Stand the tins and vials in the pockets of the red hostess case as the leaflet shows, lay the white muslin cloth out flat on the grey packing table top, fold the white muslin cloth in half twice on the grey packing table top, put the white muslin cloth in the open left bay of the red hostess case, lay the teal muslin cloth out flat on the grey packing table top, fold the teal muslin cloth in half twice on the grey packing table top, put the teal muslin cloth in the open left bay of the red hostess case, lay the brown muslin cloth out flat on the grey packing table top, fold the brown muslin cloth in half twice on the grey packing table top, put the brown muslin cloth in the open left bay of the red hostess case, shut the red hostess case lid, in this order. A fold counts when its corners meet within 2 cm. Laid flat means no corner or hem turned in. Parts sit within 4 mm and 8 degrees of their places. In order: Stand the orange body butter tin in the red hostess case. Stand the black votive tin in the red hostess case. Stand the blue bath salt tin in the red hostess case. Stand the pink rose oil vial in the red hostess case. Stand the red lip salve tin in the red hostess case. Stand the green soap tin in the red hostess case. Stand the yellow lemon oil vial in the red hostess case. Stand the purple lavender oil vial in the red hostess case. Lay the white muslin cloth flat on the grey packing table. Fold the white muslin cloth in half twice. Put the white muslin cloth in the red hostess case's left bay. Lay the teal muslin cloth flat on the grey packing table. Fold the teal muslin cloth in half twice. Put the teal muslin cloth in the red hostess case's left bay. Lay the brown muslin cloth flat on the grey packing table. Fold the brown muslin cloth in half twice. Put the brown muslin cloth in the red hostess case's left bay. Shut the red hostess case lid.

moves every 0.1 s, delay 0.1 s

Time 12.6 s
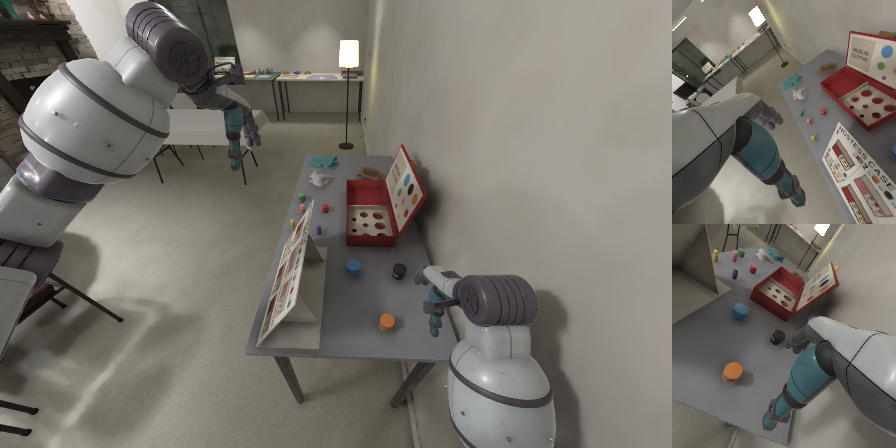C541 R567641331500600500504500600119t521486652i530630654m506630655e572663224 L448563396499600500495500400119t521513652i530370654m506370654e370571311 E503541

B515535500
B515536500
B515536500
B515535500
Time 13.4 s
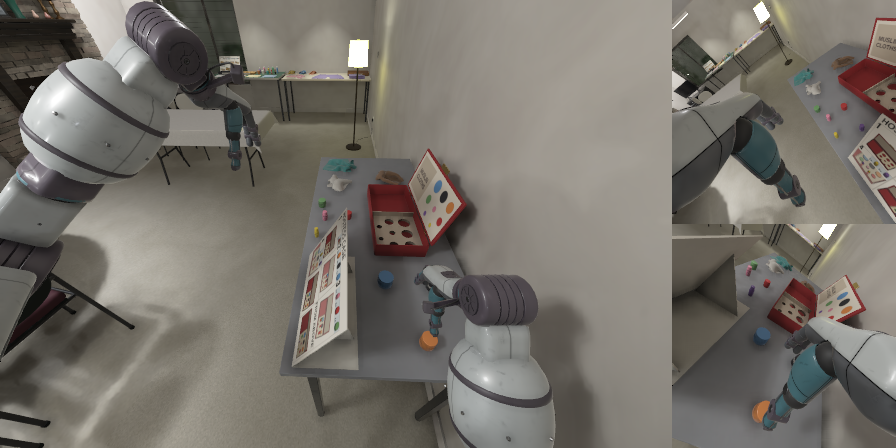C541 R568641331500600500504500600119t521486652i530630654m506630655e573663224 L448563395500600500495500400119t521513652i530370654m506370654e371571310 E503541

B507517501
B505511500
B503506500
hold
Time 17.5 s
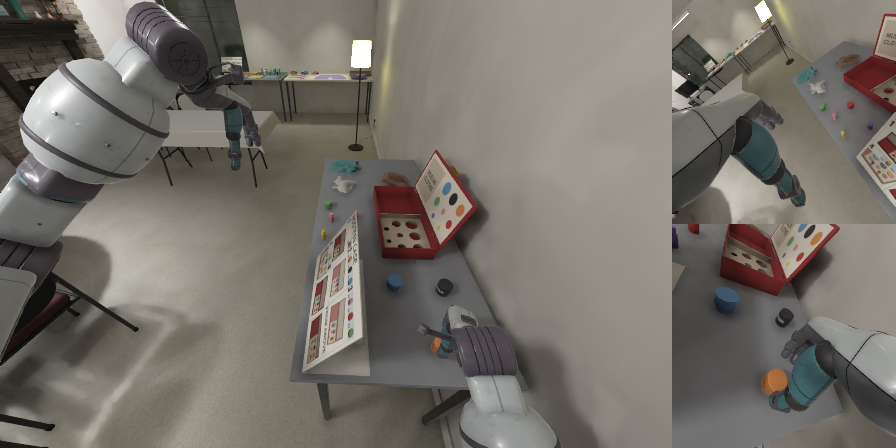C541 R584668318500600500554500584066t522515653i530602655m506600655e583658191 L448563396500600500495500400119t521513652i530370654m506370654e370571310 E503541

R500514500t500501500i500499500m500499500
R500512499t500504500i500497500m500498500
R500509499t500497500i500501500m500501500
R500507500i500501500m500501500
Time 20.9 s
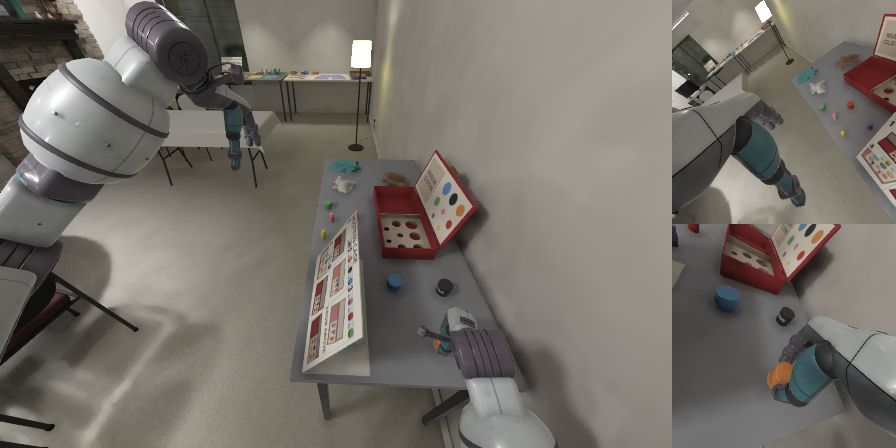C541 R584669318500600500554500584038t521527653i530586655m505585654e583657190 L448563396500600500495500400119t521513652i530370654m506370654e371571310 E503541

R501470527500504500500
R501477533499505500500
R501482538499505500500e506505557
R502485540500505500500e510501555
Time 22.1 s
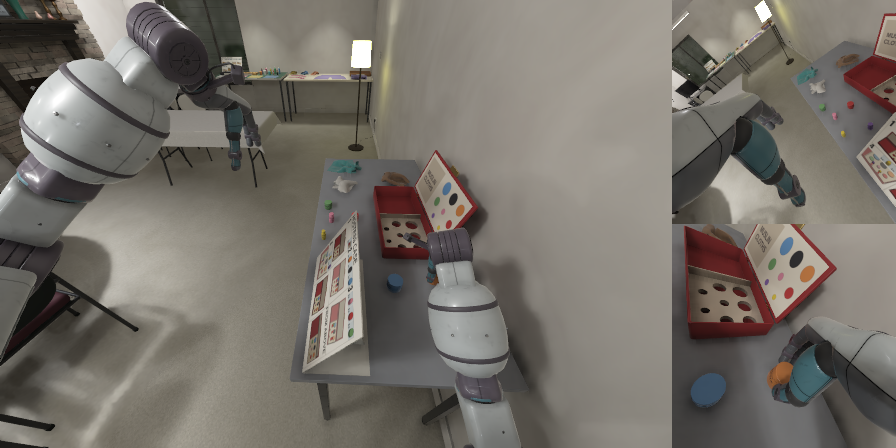C541 R588652366500600499571501570038t521527653i530585655m506585654e584658250 L448563396499600500495500400119t521513652i530370654m506370654e371571310 E503541

R507498541501505500500e514485535
R508498542501505500500e511484535
R507499541501504500500
R506500541501504500500
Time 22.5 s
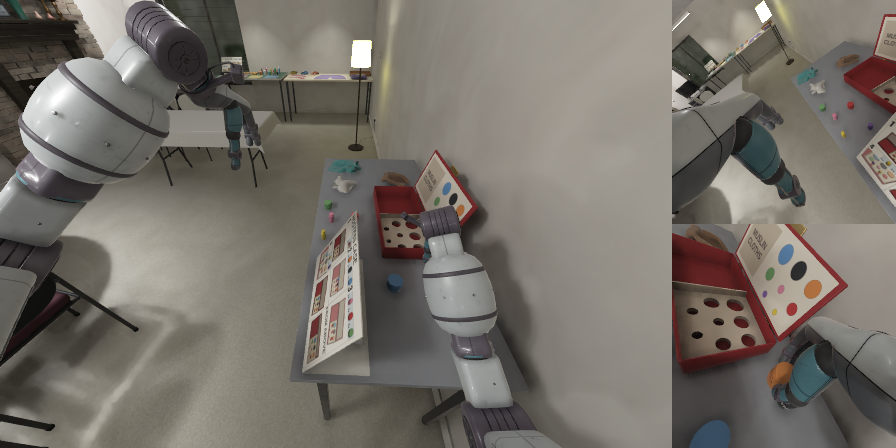C541 R590651382500600499576501565038t521527653i530585655m506585654e587652266 L448562396499600500495500400119t521513652i530370654m506370654e370571310 E503541

R505498541501503499500
R505499541501503499500
R505502541501503500500e503482530
R505506541501502500500e513479528
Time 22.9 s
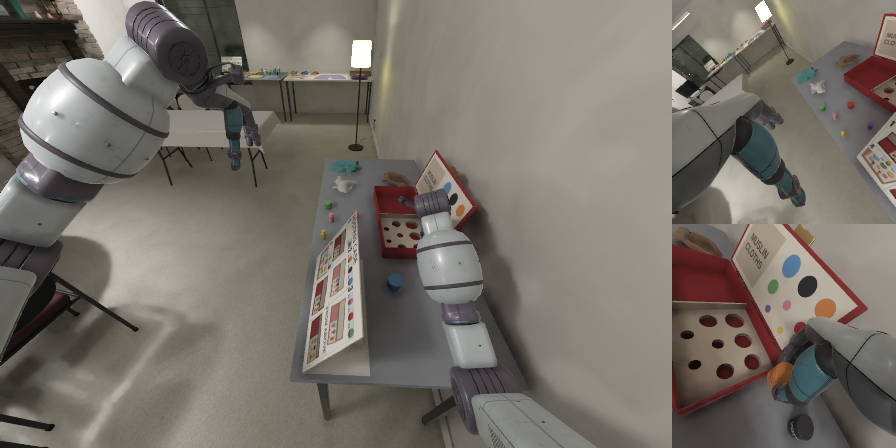C541 R593651402500600499580501560038t521527653i530585655m506585654e584646281 L448563395499600500495500400119t521513652i530370654m506370654e371571310 E503541

R507512538501502500500e509481523
R505519534502502500500e498487518
R503525524
R500528511
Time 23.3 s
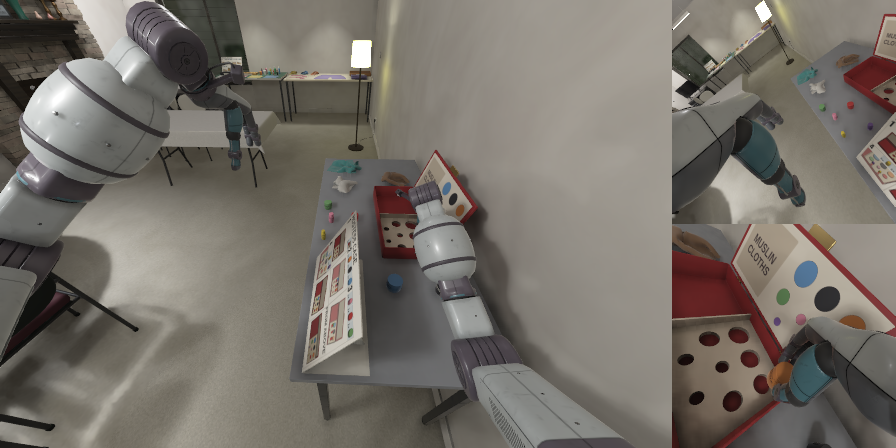C541 R596658417500600499582501557038t521527653i530585655m506585654e586637293 L448563396499600500495500400119t521513652i530370654m506370654e370571310 E503541

R499524502
R499518499
R500512499
hold
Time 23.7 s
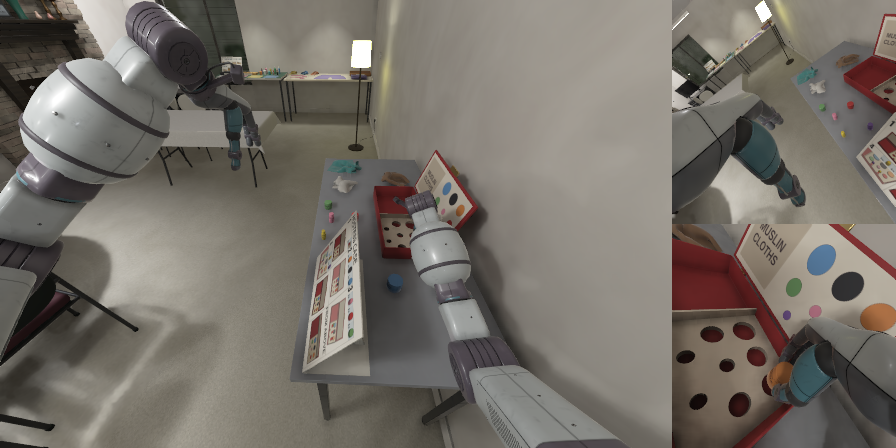C541 R596666419500600500582500558038t521527653i530585655m506585654e585638292 L448563396500600500495500400119t521513652i530370654m506370654e371571310 E503541

R500501500
hold
hold
R500500499
R501501499
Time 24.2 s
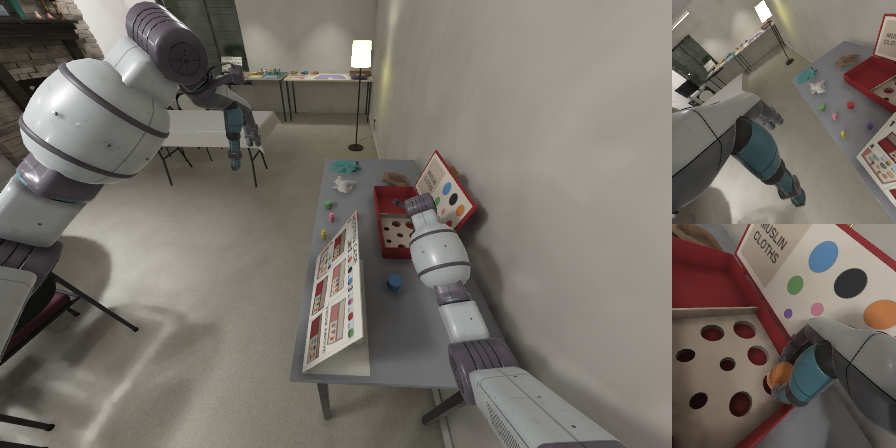C541 R596668419500600500582500558038t521527653i530585655m506585654e585639291 L448563396500600500495500400119t521513652i530370654m506370654e371571310 E503541

R501503499
R501504499
R500506499
R500506499
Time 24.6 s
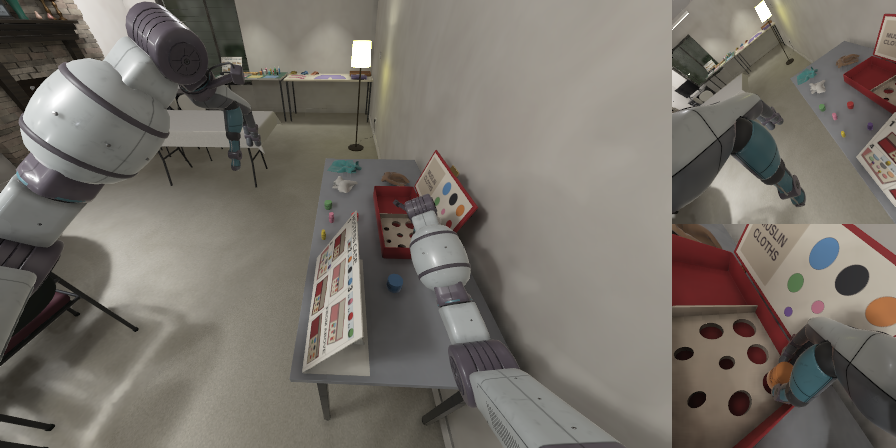C541 R596669418500600500582500558038t521527653i530585655m506585654e585639291 L448563396500600500495500400119t521513652i530370654m506370654e370571310 E503541

R500505500
R500505500
R500505500
R501504500
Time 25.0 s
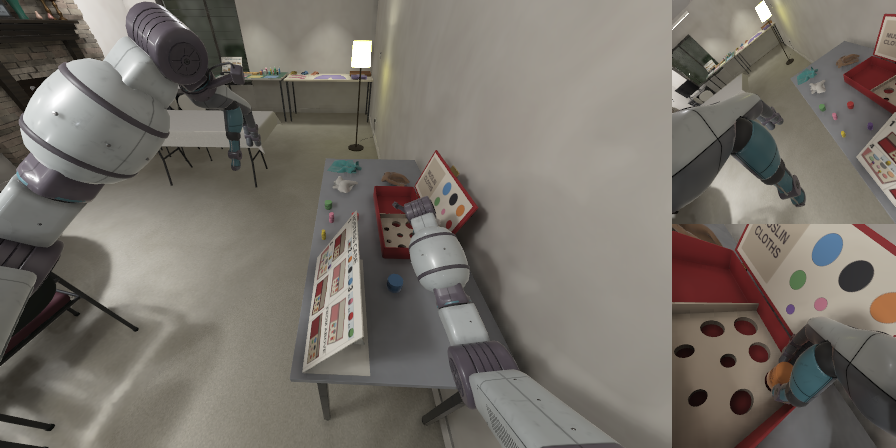C541 R596671418500600500582500558037t521527653i530585655m506585654e585640290 L448563396500600500495500400119t521513652i530370654m506370654e371571311 E503541

hold
hold
hold
R502501499499497500500
R503502499499493500500
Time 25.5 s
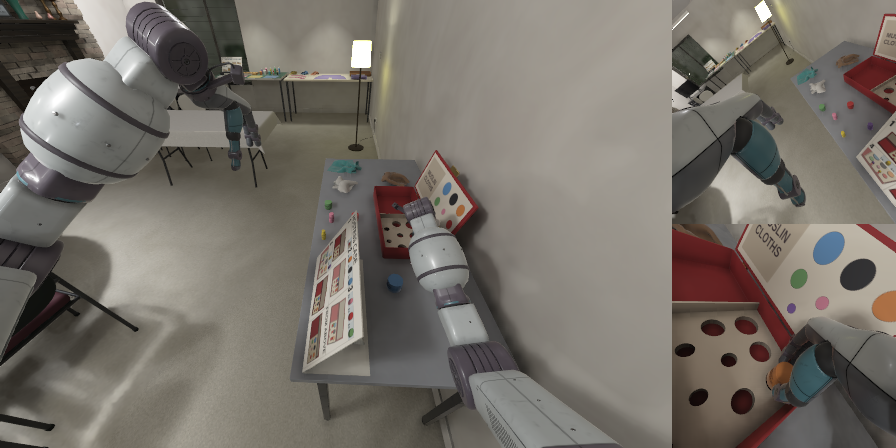C541 R596671418500600501582499558037t521527653i530585655m506585654e585640290 L448563396500600500495500400119t521513652i530370654m506370654e371571310 E503541

hold
R501502500500498501500
R500503500
R500504500
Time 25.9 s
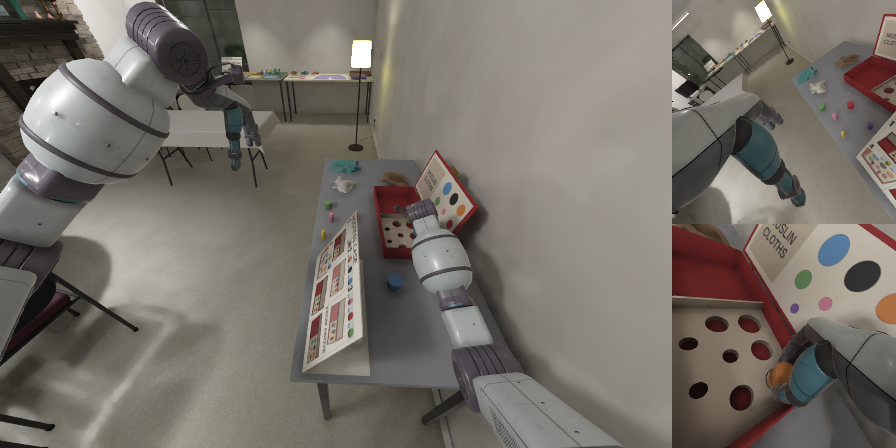C541 R596672418500600500578500563037t521527653i530585655m506585654e586640289 L448563396500600500495500400119t521513652i530370654m506370654e370571311 E503541

R501505500
R501506500
R501508500
R501509500
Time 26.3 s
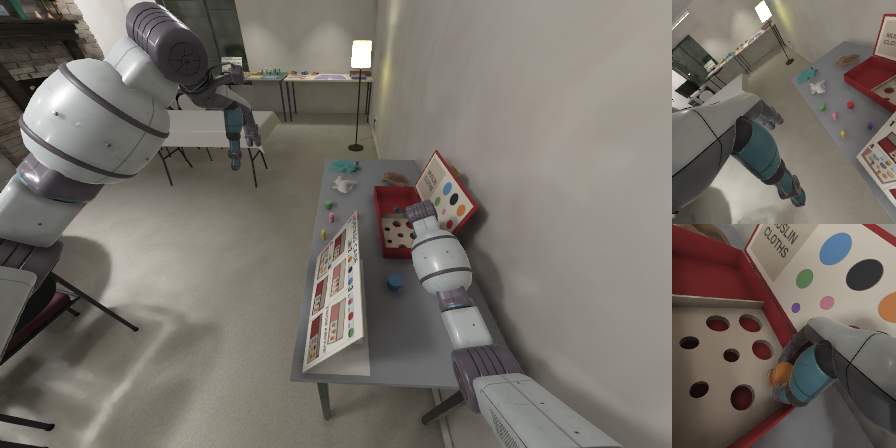C541 R596673418501600500578499563037t521527653i530585655m506584654e587640289 L448563396500600500495500400119t521513652i530370654m506370654e371571311 E503541

R501509500
hold
hold
hold
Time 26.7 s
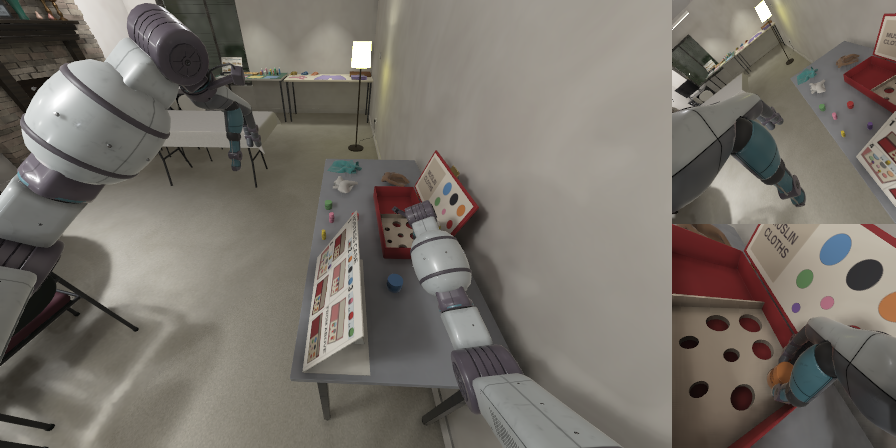C541 R597673419502600501577498563037t521527653i530585655m507584654e587640289 L448563396500600500495500400119t521513652i530370654m506370654e371571311 E503541

R501505500
R501502500499500502500
R500499501498497501500
R500497501497493500500
R499496502496490498500
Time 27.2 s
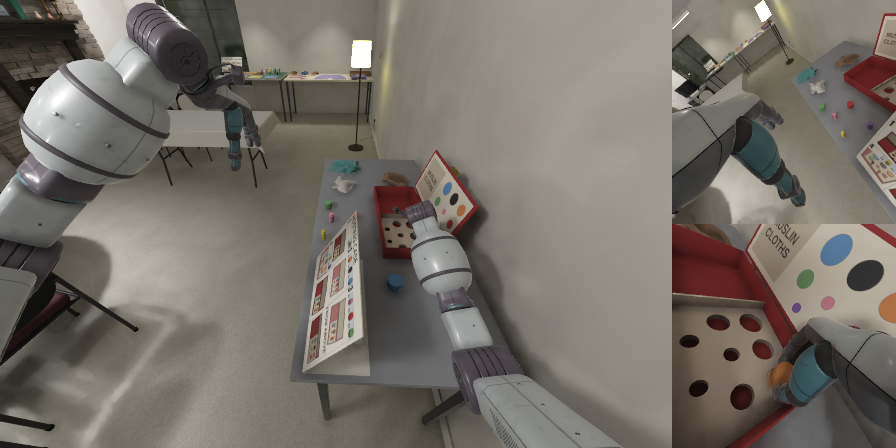C541 R596673418502600500576499565037t522527653i530585655m506585654e587640288 L448563395500600500495500400119t521513652i530370654m506370654e371571310 E503541

R499496502496489498500
R499498501498493499500
hold
R499500499
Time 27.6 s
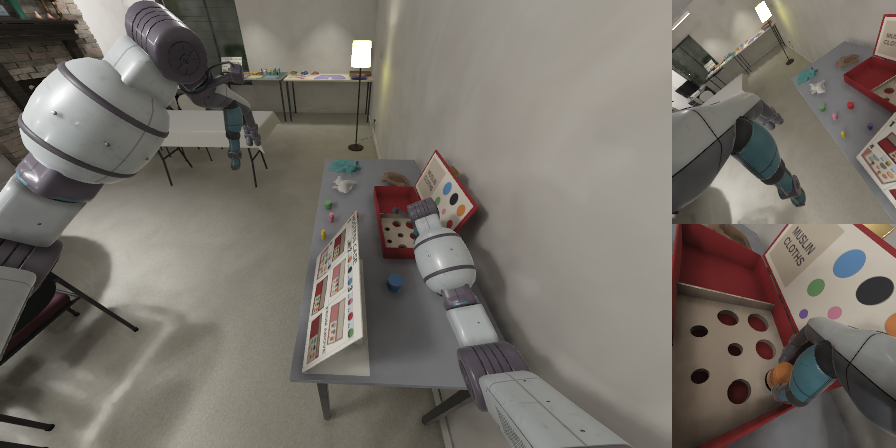C541 R596672418505600495567500574037t522527653i530585655m506585654e590639289 L448562395500600500495500400119t521513652i530370654m506370654e370571310 E503541

hold
hold
R500501500
R501502501
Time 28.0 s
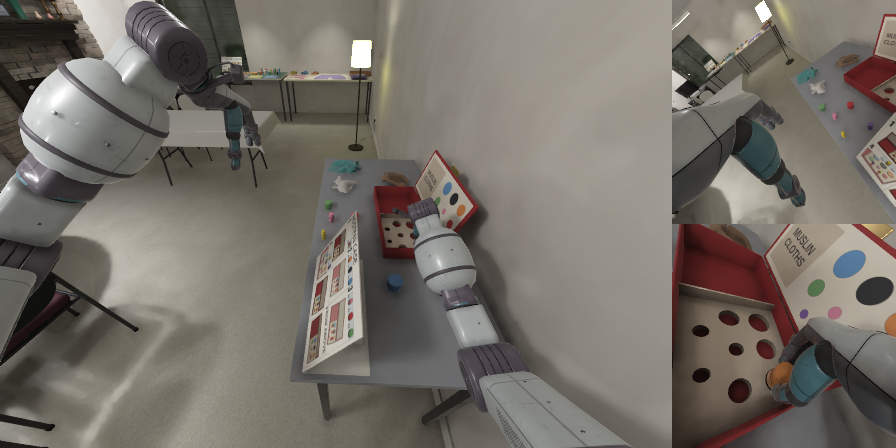C541 R596672418505600496567500574037t522527653i530585655m506585654e590639289 L448563396500600500495500400119t521513652i530370654m506370654e370571310 E503541

R501503501
R500503500
R500504499
R500504499e503500499
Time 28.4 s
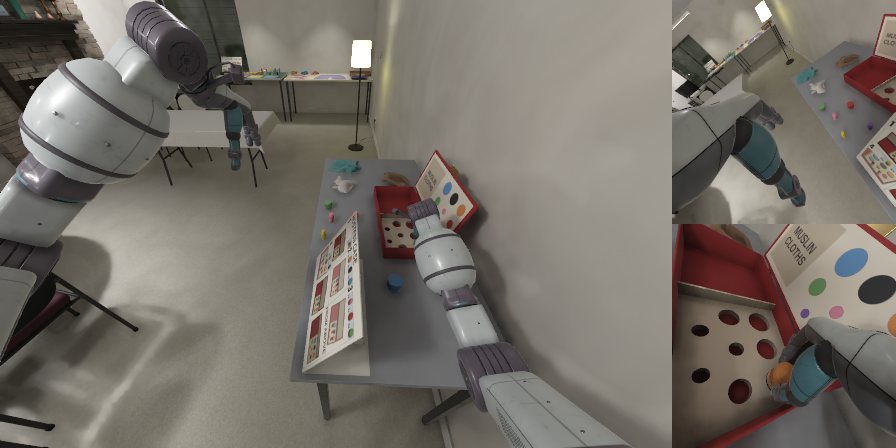C541 R596673419505600496567500574037t522527653i530585655m506585654e589639289 L448563396500600500495500400119t521513652i530370654m506370654e370571310 E503541

hold
R500501500
hold
hold
R500502500
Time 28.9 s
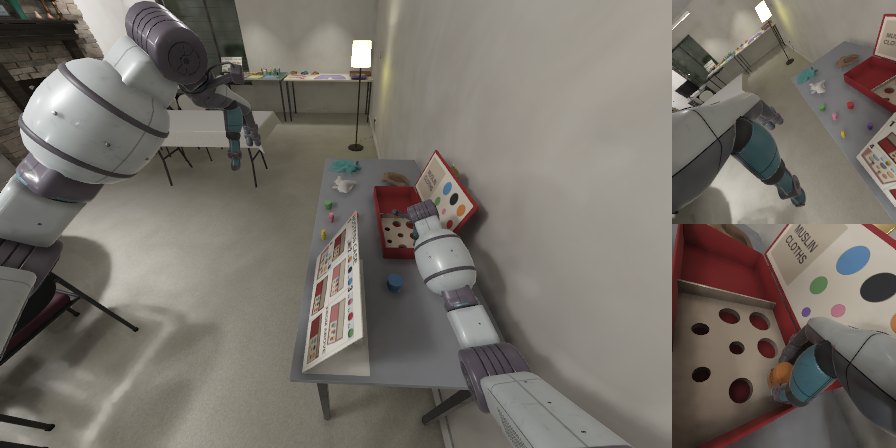C541 R596673418505600496567500574037t522527653i530585655m506585654e590639289 L448563396500600500495500400119t521513652i530370654m506370654e370571310 E503541

R500503500
R500504500
R500503500
R500502499
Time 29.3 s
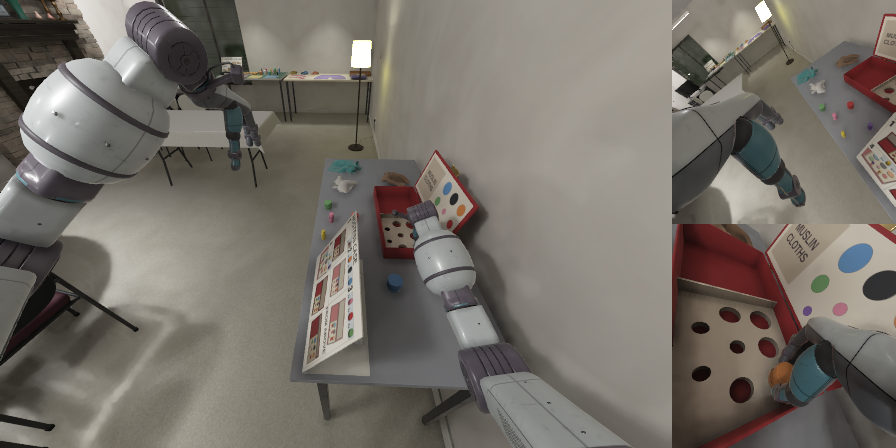C541 R596675418505600495567500574037t522527653i530585655m506585654e590639289 L448563396500600500495500400119t521513652i530370654m506370654e370571310 E503541

hold
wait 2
R500501500t500506499i500497499m500498499
R500502500t499500500i500499500m500499500
Rt500499500i500501500m500501500
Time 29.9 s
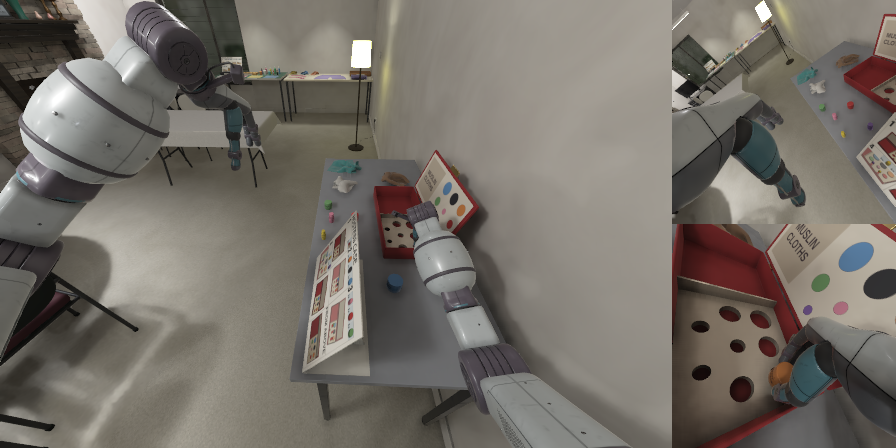C541 R596675418505600496567500574038t522527653i530585655m506585654e590639288 L448563396500600500495500400119t521513652i530370654m506370654e370571310 E503541

hold
R499500499t500499500i500501500m500501500
Ri500501500m500501500
Rt500496500i500504500m500504500
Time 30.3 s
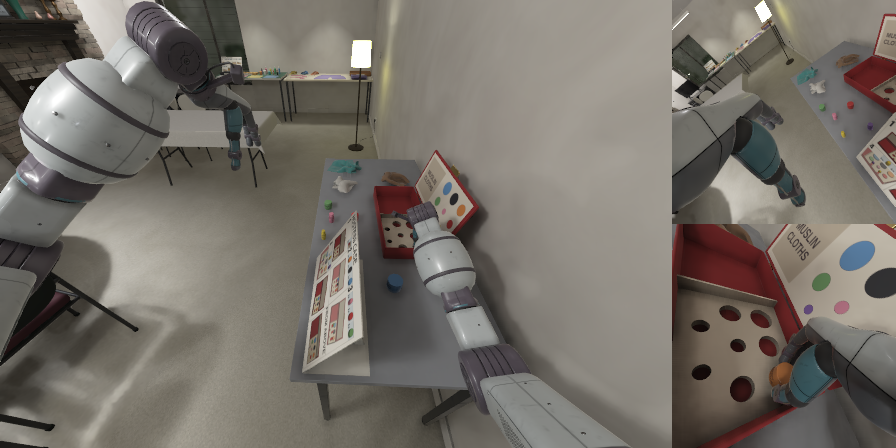C541 R596676418505600496567500574041t521525654i530587655m506587655e590639288 L448563396500600500495500400119t521513652i530370654m506370654e370571310 E503541

Rt500497500i500504500m500505500
Rt500499500m500503500
Rm500502500
hold
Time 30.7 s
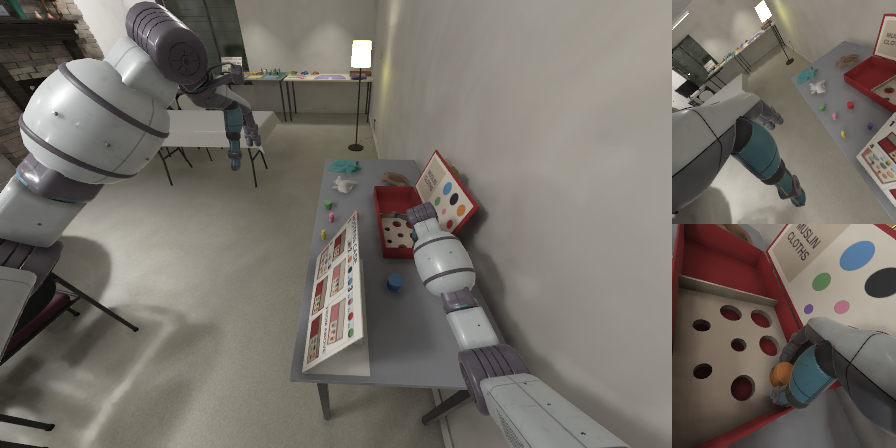C541 R596676418505600496567500574048t521523654i530591655m506591655e590640288 L448563396500600500495500400119t521513652i530370654m506370654e371571310 E503541

hold
R500491501
R500482501
R499477501
R497480500t500501500
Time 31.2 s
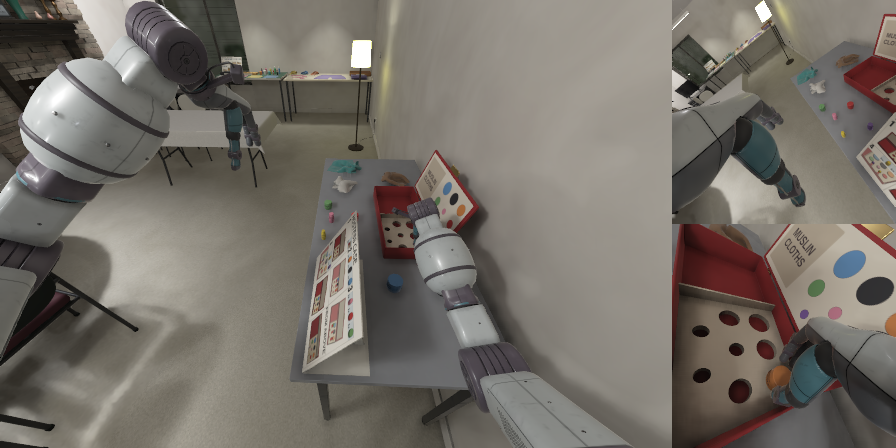C541 R596671418505600496567500574048t521523654i530591655m506591655e590639289 L448563396500600500495500400119t521513652i530370654m506370654e370571310 E503541

R496479500
R495480499
R497487499
Rt500501500
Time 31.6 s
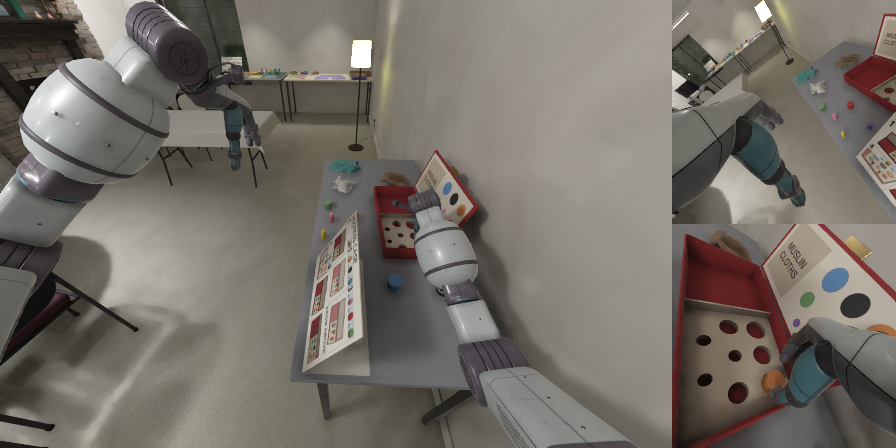C541 R594662418505600496567500574047t521524654i530591655m506591655e590638291 L448563396500600500495500400119t521513652i530370654m506370654e371571310 E503541

hold
R500500501
R500499500t500499500i500501500m500501500
R499496496500499500500t500495500i500505500m500505500
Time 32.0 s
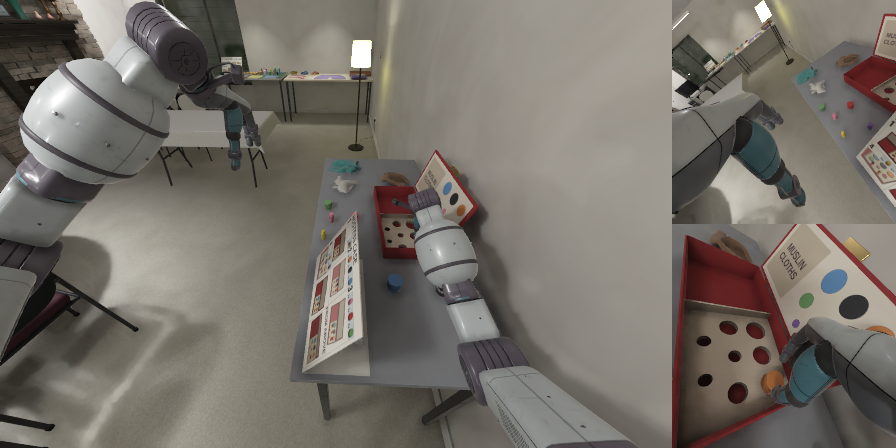C541 R594662418505600496567500574046t521525654i530591655m506591655e590637291 L448563396500600500495500400119t521513652i530370654m506370654e370571310 E503541

R498493490500498501500t500492500i500508500m500508500
R497488484501497501500t500490500i499510500m500510500
R497486477502496502500t500489500i499511500m500510500e512508482
R499489469502494502500t500491500i500508500m500508500
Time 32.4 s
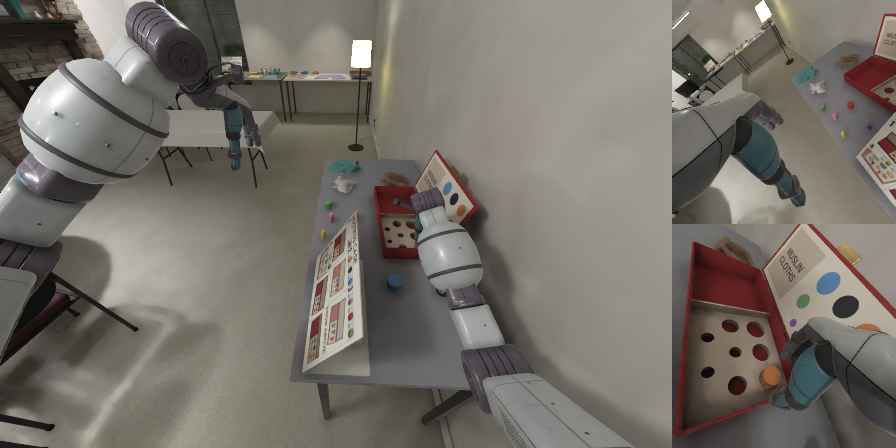C541 R593658413504600497564500577065t521516654i530600655m506601655e591639288 L448563396500600500495500400119t521513652i530370654m506370654e371571310 E503541

R500494463501493502500i500505500
R502499461500493503500
R504500461500493503500
R506500461500493502500
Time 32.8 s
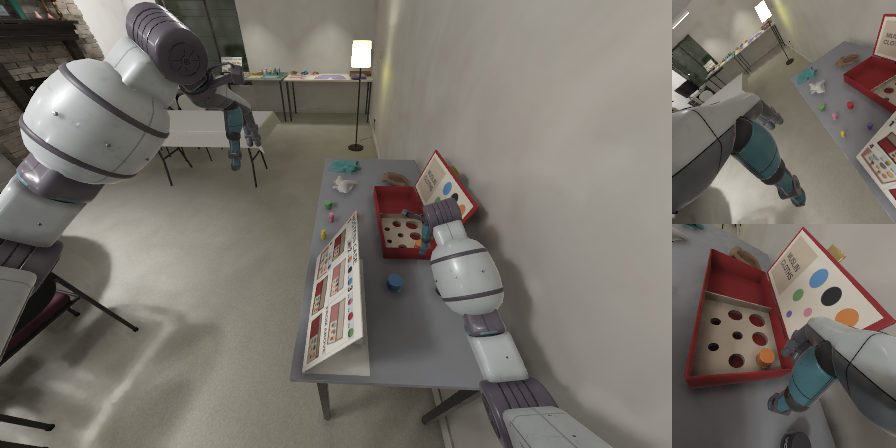C541 R593655400502600500557499582078t521509654i530607655m506607655e598645275 L448563396500600500495500400119t521513652i530370654m506370654e370571310 E503541

R508501461500493501500
R512503463499493500500e523504463
R516505464499493500500
R518507465499494501500
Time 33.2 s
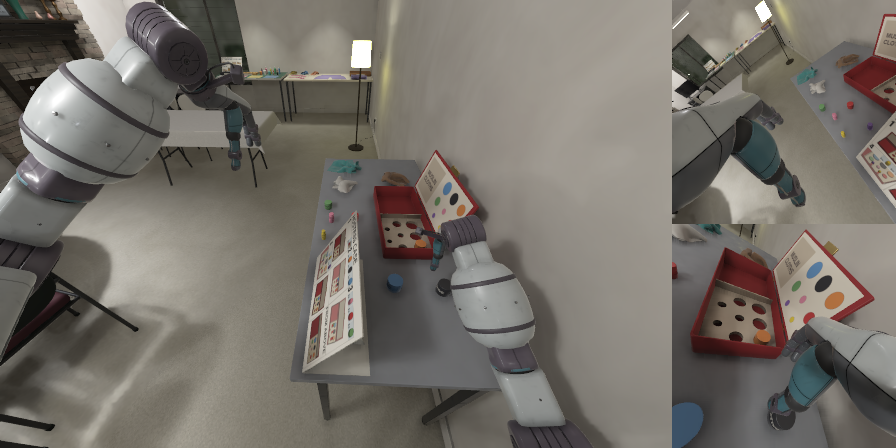C541 R597656382501600501547499588078t521508654i530607655m506607655e606648259 L448563396500600500495500400119t521513652i530370654m506370654e371571310 E503541

R517510467499496501500
R513514475
R509517484499499500500
R504516491
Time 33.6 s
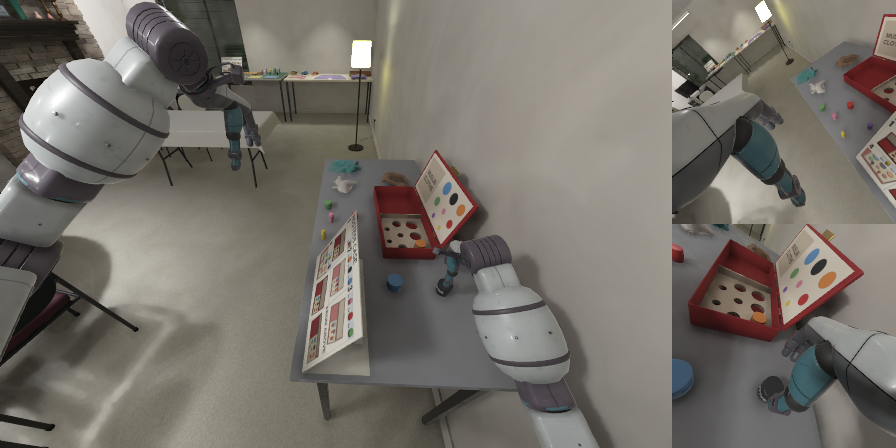C541 R603660369500600500542500591078t521508654i530607655m506607655e613649243 L448563396500600500495500400119t521513652i530370654m506370654e370571311 E503541

R502512496
R501507498
R500503499
hold
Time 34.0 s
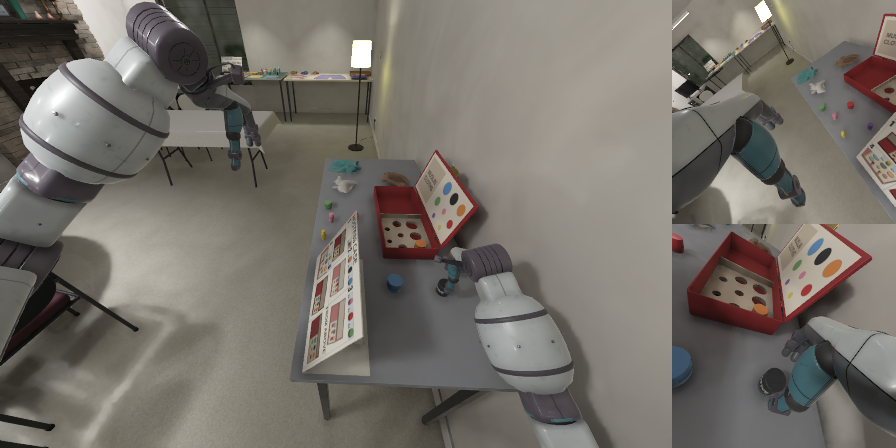C541 R604665367500600500542500591078t521508654i530607655m506607655e613650238 L448563396500600500495500400119t521513652i530370654m506370654e370571310 E503541

hold
hold
Re488506501
Re475512502
Re469514502
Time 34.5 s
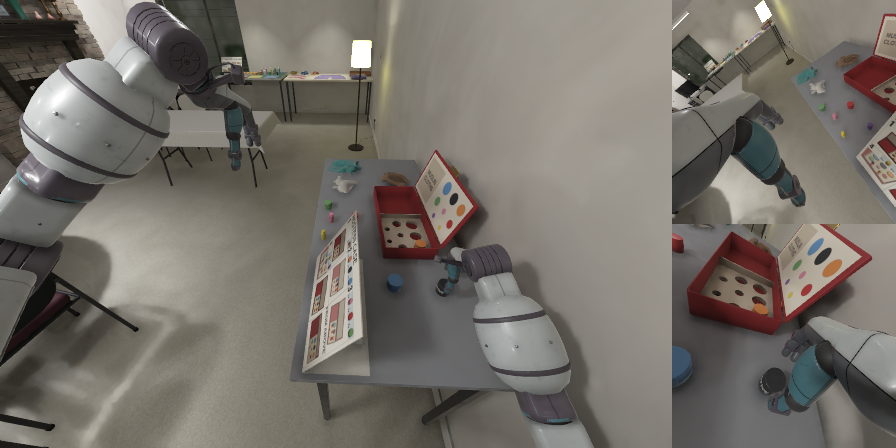C541 R604665367500600500542500591078t521508654i530607655m506607655e611651238 L448563396499600500495500400119t521513652i530370654m506370654e370571310 E503541

Re468513503
Re467512504
Re467511505
Re476507504
